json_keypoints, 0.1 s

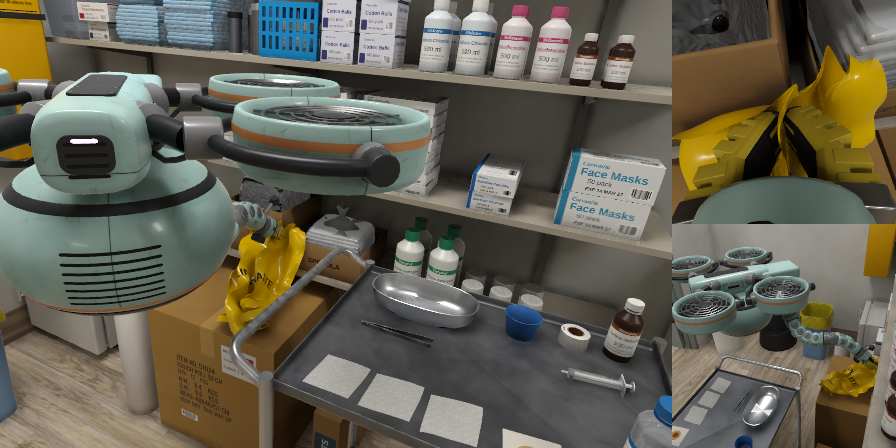R 613 -378 731, 55 -57 -62, -72 -69 0, 0. Camera -709 -81 1348, 86 -33 -39, -33 -94 6
{"arm": {"points": [547.4, -309.7, 805.3, 620.3, -370.5, 731.3, 605.6, -384.7, 731.2]}}

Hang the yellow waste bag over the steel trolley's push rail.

{"arm": {"points": [532.1, -297.1, 816.3, 604.9, -358.1, 742.3, 590.3, -372.1, 742.2]}}
